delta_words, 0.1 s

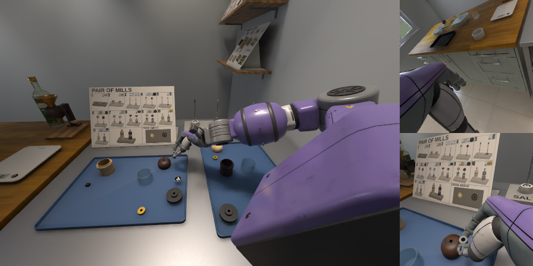R -98 362 454, -63 76 -14, -27 -5 96, 3, tips 15 33 124, 16 58 125, 7 45 63, -10 43 55. L -500 206 -329, 0 100 0, 78 0 -62, 96, tips 15 12 123, 21 -106 124, 4 -106 125, -13 -107 122. Base. Head -52 31. Camera 1342, 0 51 86, 100 0 0

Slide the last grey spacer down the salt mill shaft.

R right 17 up 22 away 45 cw 7 close 3t501509497i501492497m500500500r500499500 B500500500 E500500
